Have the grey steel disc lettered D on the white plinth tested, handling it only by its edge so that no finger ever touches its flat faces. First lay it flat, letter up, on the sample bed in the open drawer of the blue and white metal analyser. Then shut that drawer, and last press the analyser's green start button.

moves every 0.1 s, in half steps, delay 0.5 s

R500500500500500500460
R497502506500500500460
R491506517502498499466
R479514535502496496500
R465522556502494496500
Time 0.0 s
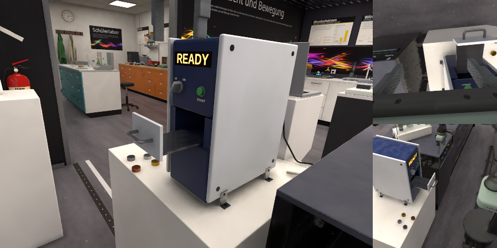C518 R495494349500600500437500578110e434429283

R456528573504490495500
R454534581506490494500
R451536583506490494500
R452540585506488494500
R452542585506488494500
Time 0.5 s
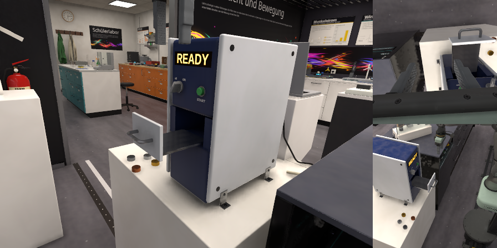C518 R492496355502600501435500576064e434429284

R453544584506488494500
R455546583508488493500
R455548583509490495500
R457552582507490496500
R460556580506488494500
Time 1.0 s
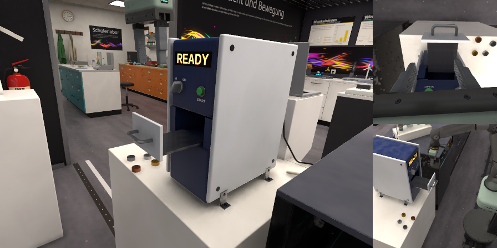C518 R479506378506600506428500569064e436432293

R461558577509488495500
R460562576509488495500
R465566575509488495500
R465568573507490496500
R468570569507490496500
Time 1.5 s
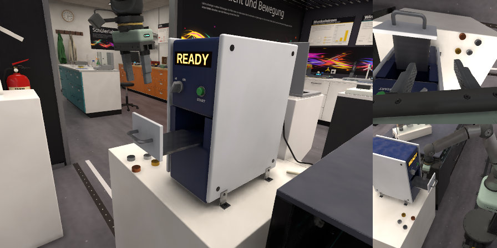C518 R466520401510599513421500561064e438438307

R470574568509490495500
R473576566509490495500
R474578563507490496500
R475582560508490498500
R476584559508490498500
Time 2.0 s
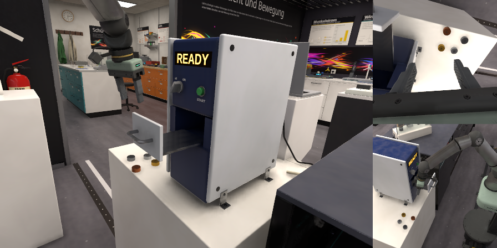C518 R456538422513597521415500552064e438449324

R480584558507492496500
R481586555505492497500
R481588552506492499500
R484590548506494499500
R485586546505494497500
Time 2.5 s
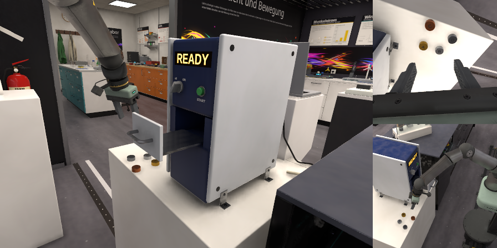C518 R448560440514595529410500543064e436464340

R487580542505494497500
R490562531
R495540519503498501500
R499520510503498501500
hold
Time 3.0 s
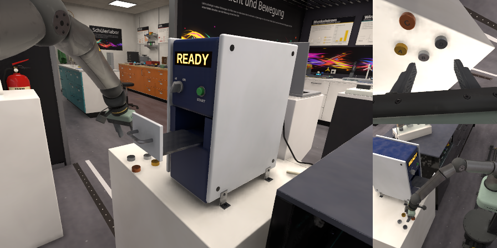C518 R442585455513593534407500537064e433486353

hold
R500500500
hold
R500506500
R501514502
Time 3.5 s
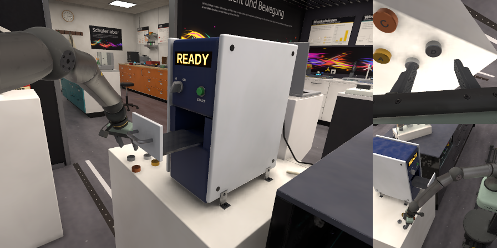C518 R440597461513592537406500534064e431502359

R503530505
R505544509
R505546509
R504536507
R502526503
R501520502
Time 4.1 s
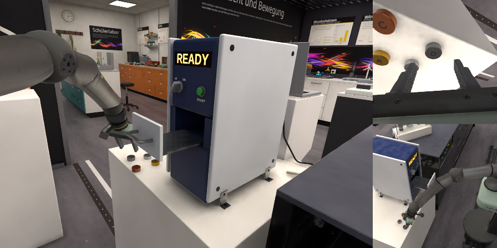C518 R441600461513592537406500534064e431504359

R501512502
hold
hold
R500500500500500500460
R500500500500500500460
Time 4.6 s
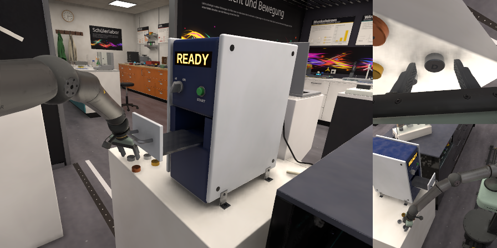C518 R442610463513592537406500534064e430516360

R500500500500500500460
R500500500500500500490
R500500500500500500490
R500500500500500500490
hold
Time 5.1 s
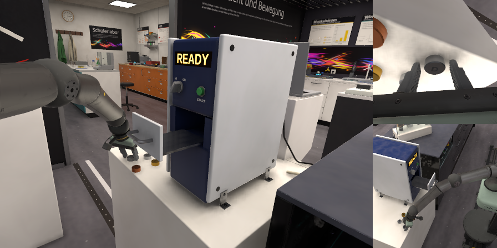C518 R442611463513592537406500534036e430517361

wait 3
R499488498
R498472497
R500446491e510444494
R500426484500502500500e511420487
R508414470500510500500e507402480
R515412457499516498500
R522412446499520498500
R525416442498522501500
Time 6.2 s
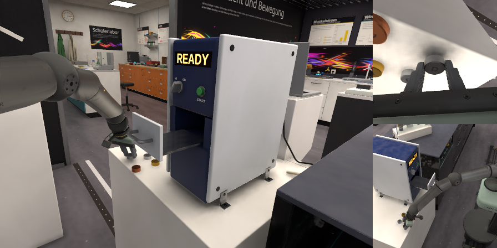C518 R442607462513592537406500534034e431513360

R528420440498524501500
R530420439498524501500
R525418440500524500500
R530420439500524500500
R535426436500522500500
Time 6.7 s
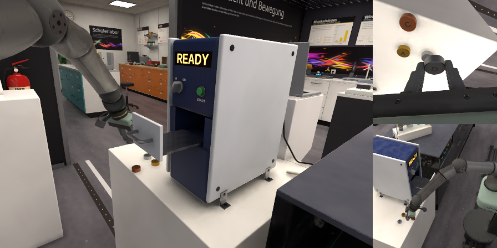C518 R445583451518592535411500546034e431486354

R544434431498520501500
R552448429498518501500
R560460427499514498500
R566476426499510498500
R571488427500508500500
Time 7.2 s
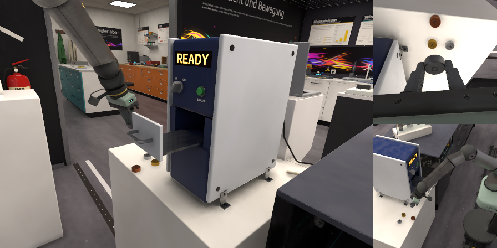C518 R453561435525592530423500564034e430463341

R575498430498506501500
R573500431498506501500
R567502436500504500500
R560502443500504500500
R541500458
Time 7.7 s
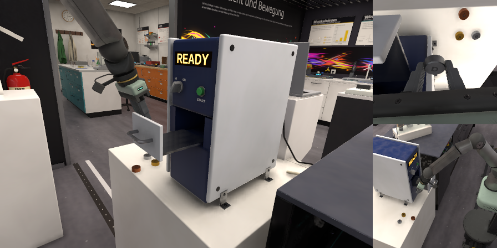C518 R469550414529592526433500574034e432448326

R525500475
R512500489
hold
hold
R500508500
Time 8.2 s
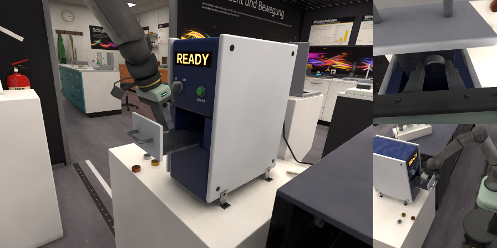C518 R488550397530592525436500577034e439443316

R501516502
R499524503
R498528501
R500526500
R500518500e507508505
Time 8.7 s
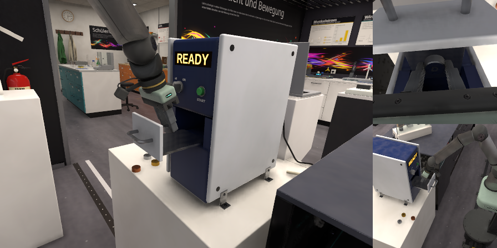C518 R490550395530592525436500577034e441443314

R500508500e505504502
R500502500502500499529e501500502
hold
R500502500
hold
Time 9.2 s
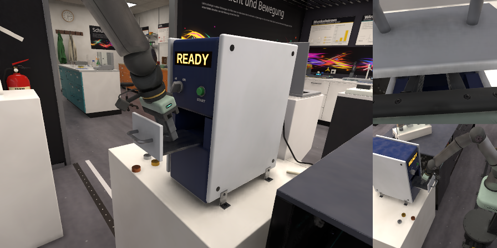C518 R490557395530592524436500577034e441445318

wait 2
R497486499
R494470497
R490446490
R485424486
R475414475499500498500
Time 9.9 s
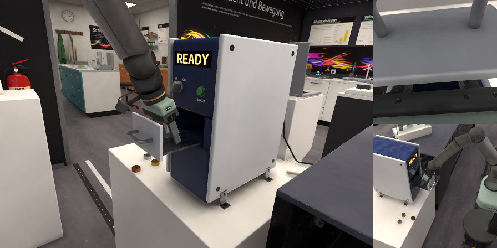C518 R490558395530592525436500577063e442446318

R462418462501500497460
R446444446502500499460
R436474433502500499460
R439504438501500497476
R452526449
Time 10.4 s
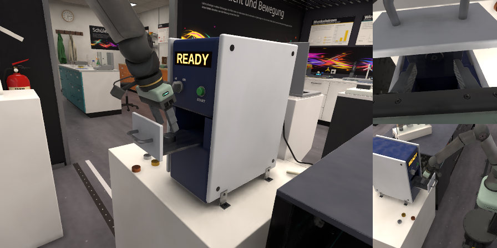C518 R488546393530592525436500577063e439440311

R479546475
R503554501
R521542516
R530520524502500499500
R538506531506500494500
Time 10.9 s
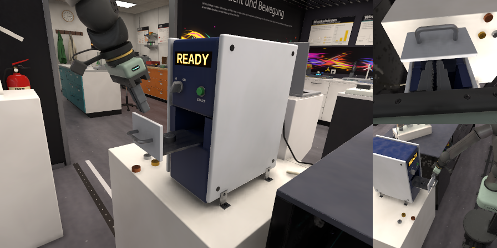C518 R473535378533591527436500577000e426430293

R547502538509500488500
R552502544513500483500
R555502545517500481500
R556502546517500481500
R555502545516500479500
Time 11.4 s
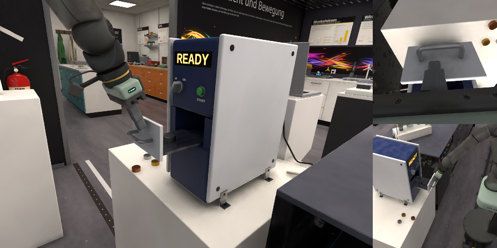C518 R474545378533590527436500577000e428432299

R551502542514500480500
R544500537512500484500
R535496529508500491500
R524496521
R521498516
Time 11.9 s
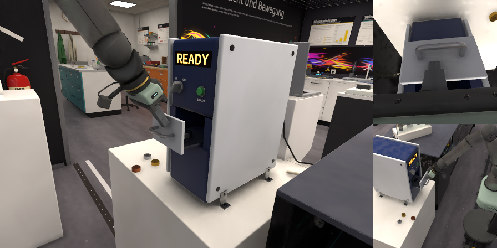C518 R490546391547579539437500577000e423439315

R517502513
R508500507
hold
hold
R497492495
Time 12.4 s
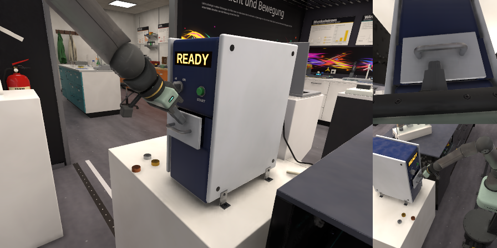C518 R499546399554571545436500577000e417446326

R491482484
R488460470
R492440461e517454424
R505430460e540452408
R517426470e547460413
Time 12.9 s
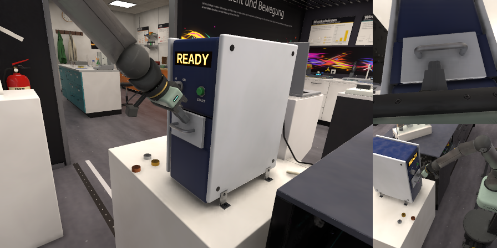C518 R502546400554571545436500577000e420446326

R529442486e539478443
R530466504500500500500e533496477
R527486515
R522496515
R515500514
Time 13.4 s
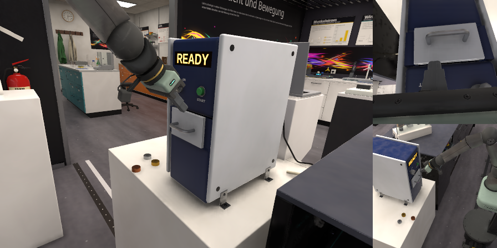C518 R500533392554571545436500577000e423437310

R512500509
R507500505
hold
hold
R496496498
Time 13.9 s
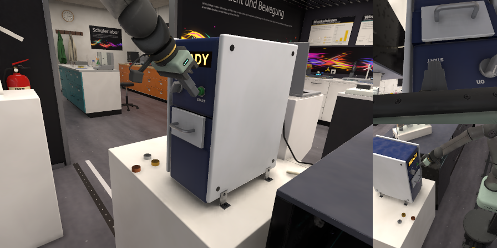C518 R507524393554571545436500577000e432435303

R487492489
R473482476
R458474466500500500540
R450456461498500501540
R449442460498500504540
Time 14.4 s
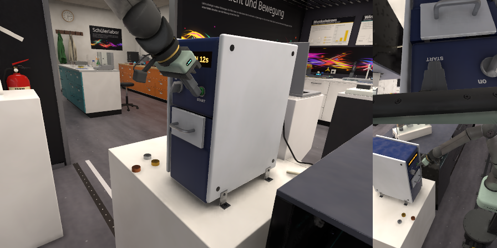C518 R508524394554571545436500577000e433435304

R458442462498500504540
R465450471498500504540
R477466483498500501534
R485480490
R493490495
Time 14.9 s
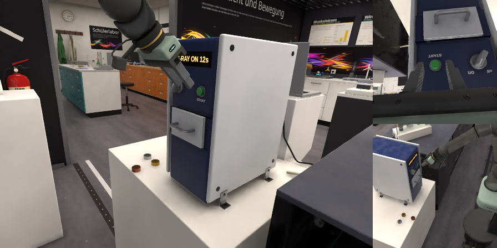C518 R498516386554571544436500577046e426430294

hold
hold
hold
hold
hold
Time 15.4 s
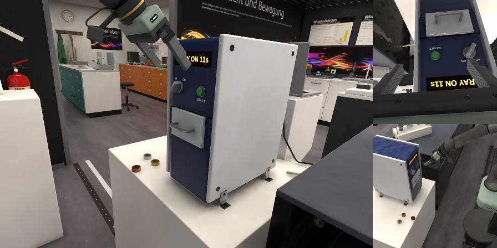C518 R491506380553573544436500577110e421427281

hold
hold
hold
hold
hold
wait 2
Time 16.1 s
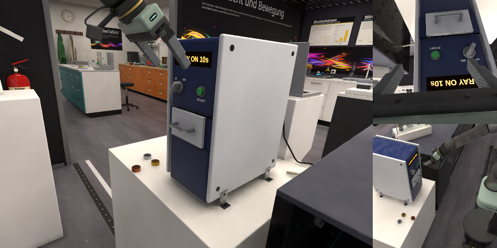C518 R491505379553573543436500577110e421427281

hold
hold
hold
hold
hold
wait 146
done
